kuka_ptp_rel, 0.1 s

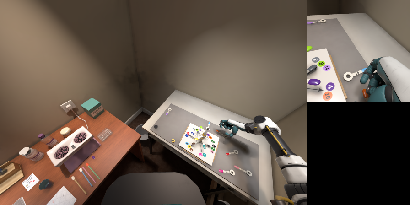R joints 6 55 74 93 -62 -24, 419 -488 871, -8 42 -90, 99 15 -2, 21, tips 17 21 107, 17 72 108, 7 44 74, -10 40 66, -21 39 60. Torso joints 411. Base. Camera 75 -8 1516, 70 -1 -71, -2 -100 0

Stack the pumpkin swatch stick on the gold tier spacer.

PTP_REL {A1 0.11, A2 -0.80, A3 -2.67, A4 -0.32, A5 2.48, A6 0.15}
GRIP(21.4)
